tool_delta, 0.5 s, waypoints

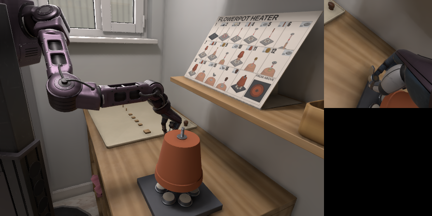R 46 374 692, -10 100 2, 94 9 33, 7, tips 14 26 104, 13 52 105, 5 38 53, -8 36 47, -18 35 43. Base. Camera 1319, 2 37 93, 100 -5 0

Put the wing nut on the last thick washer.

R505492404500500500493t501514495i503484494m500500500r500499500l500500500 B500500500
